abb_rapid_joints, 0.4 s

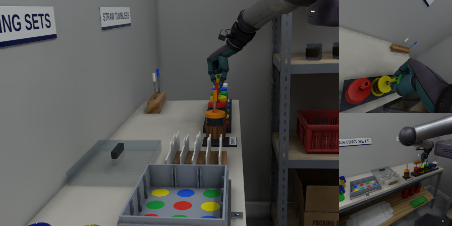R joints -62 103 -61 128 150 47 -51, 429 -82 144, 3 -2 -100, 80 -59 4, 2, tips 15 34 124, 16 57 126, 7 44 66, -10 42 58, -22 41 53. Torso joints 896. Base. Camera 373 1251 385, 16 -95 -25, -99 -16 -5
MoveAbsJ [-62.1,103.2,-60.5,127.5,149.7,47.0,-51.5], vmax, fine, tool0;
g_MoveTo 1.7;
Set_thumb [15.4,34.0,123.8];
Set_index [16.0,56.9,125.5];
Set_middle [6.6,44.4,65.7];
Set_ring [-10.4,41.6,58.0];
Set_little [-21.6,40.7,52.6];
Set_torso [896.1];
Set_base [0.0,0.0,0.0];

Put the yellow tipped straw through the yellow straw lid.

MoveAbsJ [-62.1,102.8,-60.9,128.0,149.2,47.3,-51.5], vmax, fine, tool0;
g_MoveTo 5.2;
Set_thumb [15.4,30.6,123.8];
Set_index [15.7,60.1,125.6];
Set_middle [6.5,44.3,66.4];
Set_ring [-10.6,41.9,57.8];
Set_little [-21.0,40.2,53.2];
Set_base [0.0,0.1,0.0];
